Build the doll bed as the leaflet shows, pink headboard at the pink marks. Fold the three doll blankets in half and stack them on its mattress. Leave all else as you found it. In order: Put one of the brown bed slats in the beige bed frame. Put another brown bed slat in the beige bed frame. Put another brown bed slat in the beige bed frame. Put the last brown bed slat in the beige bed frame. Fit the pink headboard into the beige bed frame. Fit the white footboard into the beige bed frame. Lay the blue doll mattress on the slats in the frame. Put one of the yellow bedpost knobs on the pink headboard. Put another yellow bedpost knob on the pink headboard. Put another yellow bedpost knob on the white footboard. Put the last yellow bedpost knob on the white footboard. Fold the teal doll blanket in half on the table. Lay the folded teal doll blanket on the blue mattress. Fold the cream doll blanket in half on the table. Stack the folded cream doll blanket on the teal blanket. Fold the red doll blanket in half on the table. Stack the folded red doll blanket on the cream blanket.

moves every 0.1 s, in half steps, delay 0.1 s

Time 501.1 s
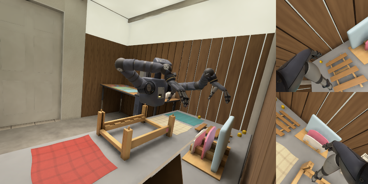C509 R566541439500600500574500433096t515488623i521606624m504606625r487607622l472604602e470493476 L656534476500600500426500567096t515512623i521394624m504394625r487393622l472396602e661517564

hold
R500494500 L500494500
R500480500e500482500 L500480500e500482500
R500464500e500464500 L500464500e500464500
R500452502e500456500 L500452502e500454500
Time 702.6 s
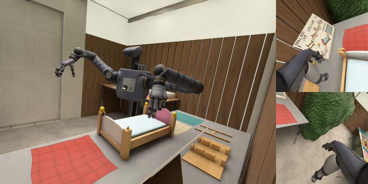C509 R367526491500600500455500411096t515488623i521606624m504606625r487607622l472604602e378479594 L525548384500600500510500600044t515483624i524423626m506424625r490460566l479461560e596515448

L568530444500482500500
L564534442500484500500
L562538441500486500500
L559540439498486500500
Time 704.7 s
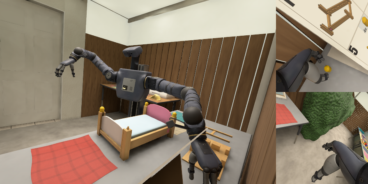C509 R367526491500600500455500411096t515488623i521606624m504606625r487607622l472604602e378479594 L558586338500600500479500598044t515483624i524423626m506424625r490460566l479461560e581526437

L502522500
L500526498
L500528500
L500526500
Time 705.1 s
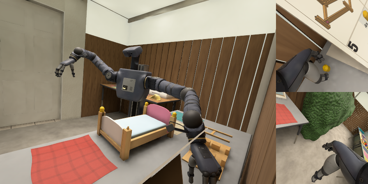C509 R367526491500600500455500411096t515488623i521606624m504606625r487607622l472604602e378479594 L559591338500600500479500598044t515483624i524423626m506424625r490460566l479461560e580528437

L500518500
L500512500
L500506500
hold
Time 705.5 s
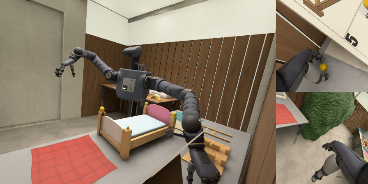C509 R367526491500600500455500411096t515488623i521606624m504606625r487607622l472604602e378479594 L559594338500600500479500598044t515483624i524423626m506424625r490460566l479461560e580529436

hold
Lt500496500i500505500m500504500
Lt500495500m500505500
Lt500495500i500505500m500505500
Lt500495500i500506500m500505500
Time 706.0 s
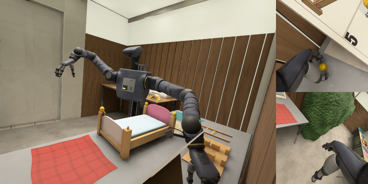C509 R367526491500600500455500411096t515488623i521606624m504606625r487607622l472604602e378479594 L559594338500600500479500598037t515479625i524428626m506428625r490460566l479461560e580529436

Lt500496500i500506500m500505500
Lt499496500i500506500m500505500
Lt499495500i500506500m500505500
Lt500495500i500506500m500505500
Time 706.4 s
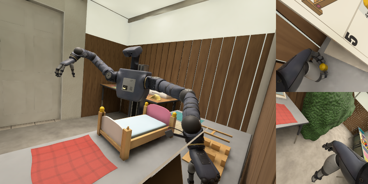C509 R367526491500600500455500411096t515488623i521606624m504606625r487607622l472604602e378479594 L559594338500600500479500598025t515474625i524435626m506434625r490460566l479461560e580529436

Lt500495500i500506500m500505500
Lt500499500i500502500m500501500
Lt501494499i499503499m500502499r500500499l500500499
Lt501489497i499504498m500504498r500500497l501500497
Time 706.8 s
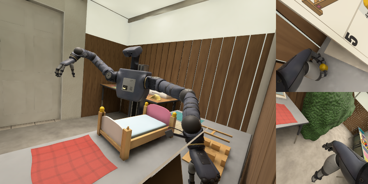C509 R367526491500600500455500411096t515488623i521606624m504606625r487607622l472604602e378479594 L559594338500600500479500598020t515473625i524439626m506437626r490460566l479461560e580529436

Lt501485495i499506497m500506497
Li499506498r500500497l501499497
Lt501486496i499508498m499508497r500500497l501500497
Lr500500497l500500498
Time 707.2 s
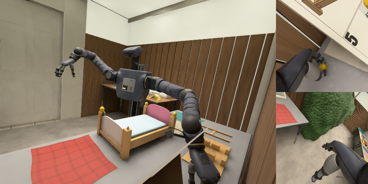C509 R367526491500600500455500411096t515488623i521606624m504606625r487607622l472604602e378479594 L559594338500600500479500598018t515470624i524439625m507437625r490460563l479461556e580529436

Lt501487497r500500497l500500498
L500498500
L500486504i498506498r500499497l500499498
L501472508
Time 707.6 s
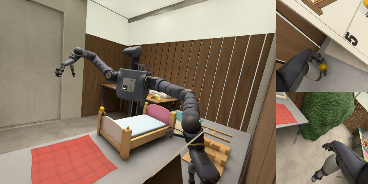C509 R367526491500600500455500411096t515488623i521606624m504606625r487607622l472604602e378479594 L559594338500600500479500598017t515471624i524440625m506437625r490460559l479461554e580529437

L504454516
L507440523t501486496r500499499l500499499
L508428535
L507424545
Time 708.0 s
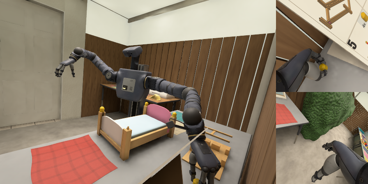C509 R367526491500600500455500411096t515488623i521606624m504606625r487607622l472604602e378479594 L560583342500600500479500598017t515471624i524440625m506438625r490459557l478459552e588524441

L496426551502504500500r499499499l500499499e544472531
L482428552502506502500
L466434552502508502500
L454442552502512500500
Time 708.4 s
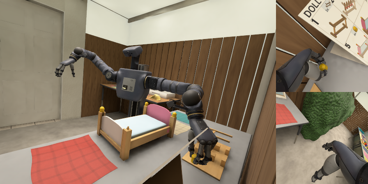C509 R367526491500600500455500411096t515488623i521606624m504606625r487607622l472604602e378478594 L558567353500600500481500598017t515471624i524440625m506438625r490458556l478458551e596520447

L446446553502514500500
L441448551502514500500
L437450549500514500500
L435450548500514500500
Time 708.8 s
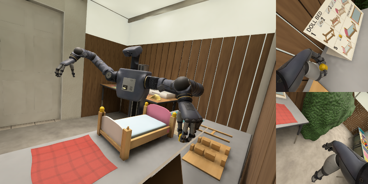C509 R367526491500600500455500411096t515488623i521606624m504606625r487607622l472604602e378478594 L546555364500600500491500600017t515471624i524440625m505438625r490458556l478458551e597518449

L433454544502518500500
L428460538502520502500e482482486
L421466531502522502500e476480481
L416470526502524502500e469484475
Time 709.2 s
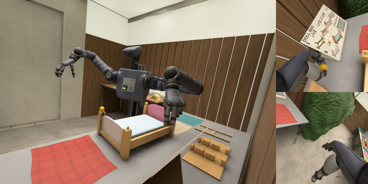C509 R367526491500600500455500411096t515488623i521606624m504606625r487607622l472604602e378479594 L531546373500600500505500600017t515471624i524440625m505438625r490458556l478458551e594515446

L411478518502526502500e463484472
L411486512500528502500
L410494506500528502500
L412502502500526502500
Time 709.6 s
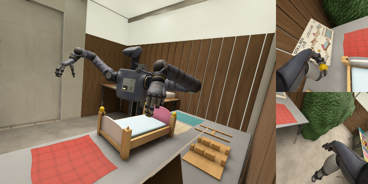C509 R367526491500600500455500411096t515488623i521606624m504606625r487607622l472604602e378479594 L511541377499600501525500597017t515471624i524440625m506438625r490458556l478458551e585512439

L427516498500518500500t500486496m501507498r500499499
L447528494500508500500
L467528494
L481522496
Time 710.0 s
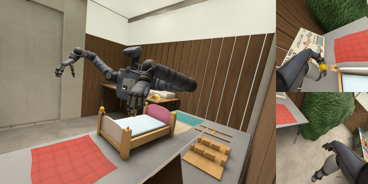C509 R367526491500600500455500411096t515488623i521606624m504606625r487607622l472604602e378479594 L497545376499600501535499594017t514470624i524440625m507437626r490457556l478458551e576513435

hold
L498502500
hold
hold
L500504500
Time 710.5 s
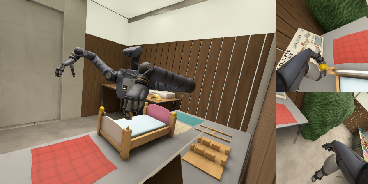C509 R367526491500600500455500411096t515488623i521606624m504606625r487607622l472604602e378479594 L495547376499600501535500594017t514470624i524440625m507437626r490457556l478458551e576513434

L500508500
L500514500
L502516500498500498500
L502520500
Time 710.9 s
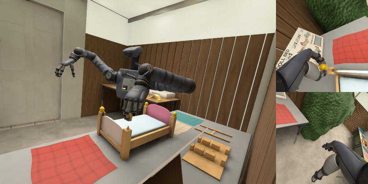C509 R367526491500600500455500411096t515488623i521606624m504606625r487607622l472604602e378479594 L495550376499600501535500594017t514470624i524440625m507437626r490457556l478458551e576514434

L502522500
L502524500500500498500
L500524500t502486496i499506498m499508496
L500522500
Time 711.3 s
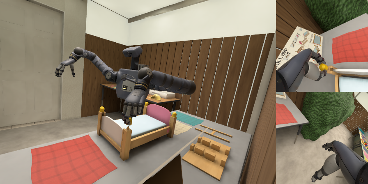C509 R367526491500600500455500411096t515488623i521606624m504606625r487607622l472604602e378479594 L496554376500600500535500594017t514470624i524440625m507437626r490457556l478458551e576516434

L500518502
L500512502
L500508500
hold
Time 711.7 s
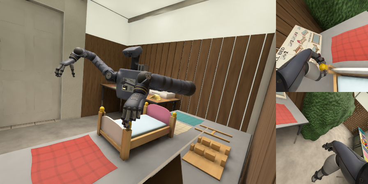C509 R367526491500600500455500411096t515488623i521606624m504606625r487607622l472604602e378479594 L495558376500600500535500594017t514471624i524440625m506437625r490457556l478458551e577517434

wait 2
L500500500
L500502500
L500506500
L500508500
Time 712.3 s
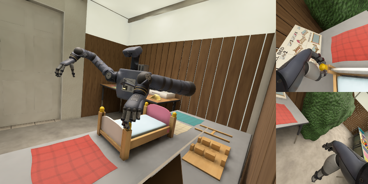C509 R367526491500600500455500411096t515488623i521606624m504606625r487607622l472604602e378479594 L495559376500600500535500594017t514471624i524440625m506437625r490457556l478458551e577517434

L500508500e500496500
L500506500
L502504500
L502506500
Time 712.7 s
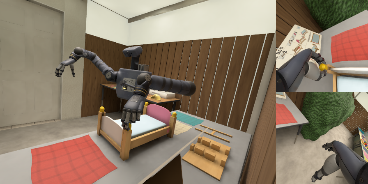C509 R367526491500600500455500411096t515488623i521606624m504606625r487607622l472604602e378478594 L495560376500600500535500594017t515470624i524440625m506437625r490457556l478458551e577517434

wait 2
Lt501493498i500503499m500504499
Lt500501500i500501500m500501500
Lt500501500i500498500m500499500
Lt500502500i500497500m500497500
Lt500503500i500496500m500496500
Lt500507500i500490500m500492500r500501502l500501501
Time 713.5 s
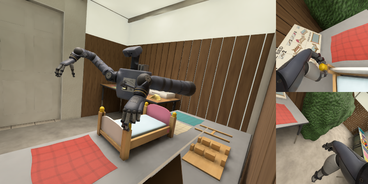C509 R367526491500600500455500411096t515488623i521606624m504606625r487607622l472604602e378479594 L496560376500600500535500594022t515473624i524438625m506435625r490457556l478458551e577517434

Lt500513500i500484500m500486500r500503503l501502505
Lt500510500r500502506l500501503
Lr500501504l501501505
Ll501501504
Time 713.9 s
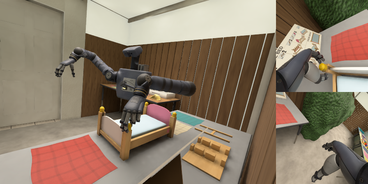C509 R367526491500600500455500411096t515488623i521606624m504606625r487607622l472604602e378479594 L496560376500600500535500594048t514485625i524422625m506422625r490460560l478460554e577517435

Lr500500502
Lr500500502l500501502
Lr500500502l500500502
Lr500500502
Lr500500502
Lr500500502
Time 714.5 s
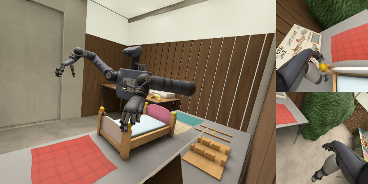C509 R367526491500600500455500411096t515488623i521606624m504606625r487607622l472604602e378479594 L496560376500600500535500594050t514486625i524421625m506421625r490460565l478461560e577517434

hold
R500496500 L498496500
R500484500e500486500 L500484500e500482500
R500468500e500468500 L500466500e502466500
R500454500e500456500 L500452500e500456500
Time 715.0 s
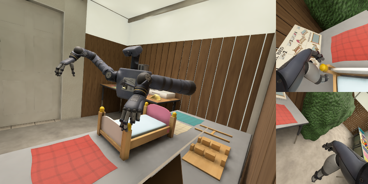C509 R367522491500600500455500411096t515488623i521606624m504606625r487607622l472604602e378475594 L495556376500600500535500594050t514486625i524421625m506421625r490460566l478461560e577513434

R500446502e502454500 L500448502e500454500
R500450500e502456500 L500452500e500456500
R500456500e500458500 L500458500e500458500
R500460500e500458500 L500458500e500458500
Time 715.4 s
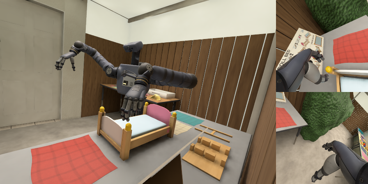C509 R367511491500600500455500411096t515488623i521606624m504606625r487607622l472604602e378465594 L495546376500600500535500594050t514486625i524421625m506421625r490460566l478461560e577504434

R500464500e500460500 L500462500e502460500
R500476500e498466500 L500476500e502466500
hold
hold
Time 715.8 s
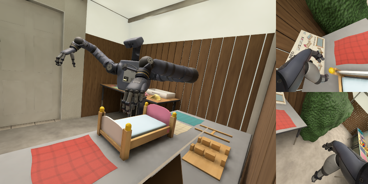C509 R367506491500600500455500411096t515488623i521606624m504606625r487607622l472604602e378459594 L495540376500600500535500594050t514486625i524421625m506421625r490460566l478461560e577497434

hold
hold
hold
hold
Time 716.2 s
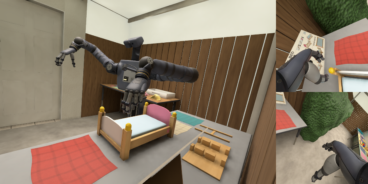C509 R367506491500600500455500411096t515488623i521606624m504606625r487607622l472604602e378459594 L495540376500600500535500594050t514486625i524421625m506421625r490460566l478461560e577497434

R496500502500502498500
R491502505498504496500
R483506510495508494500e491524513
R476510515495512493500e486536518
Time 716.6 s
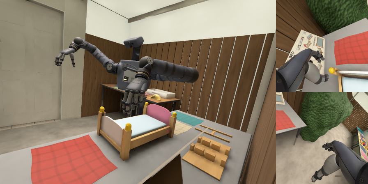C509 R365507492503600498452500412096t515488623i521606624m504606625r487607622l472604602e377462595 L495540376500600500535500594050t514486625i524421625m506421625r490460566l478461560e577497434

R472516515493514489500e482548518
R469522514492516485500e480558518
R469530512492518481500e478568515
R473538507492518479500e475578507
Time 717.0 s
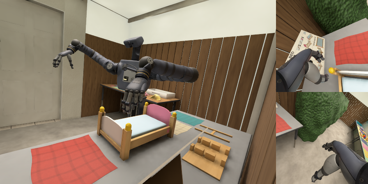C509 R359512495514599491442501419096t515488623i521606624m504606625r487607622l472604602e372474599 L495540376500600500535500594050t514486625i524421625m506421625r490460566l478461560e577497434

R479546496494516479500e471586497
R488552485495514476500e470588485
R499556470495510476500e466594468
R513556454497506476500
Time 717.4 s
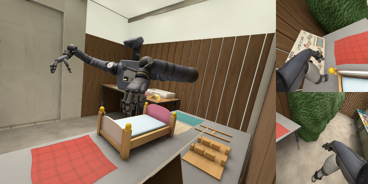C509 R357522492530594484434508425096t515488623i521606624m504606625r487607622l472604602e366494596 L495540376500600500535500594050t514486625i524421625m506421625r490460566l478461560e577497434

R527554439499504478500e466588433
R540550425504500481500e470580415
R554538413505496487500e474564398
R568528408505492493500e480542392
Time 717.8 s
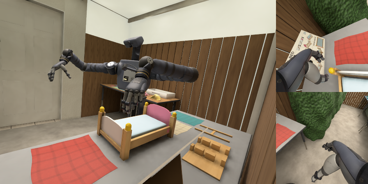C509 R366533476543589486436519426096t515488623i521606624m504606625r487607622l472604602e359511578 L495540376500600500535500594050t514486625i524421625m506421625r490460566l478461560e577497434

R578516405508490499500e486528381
R582504406509490505500e494510374 L502498500
R586496412507488511500e502490375
R585488420508490515500e509478382
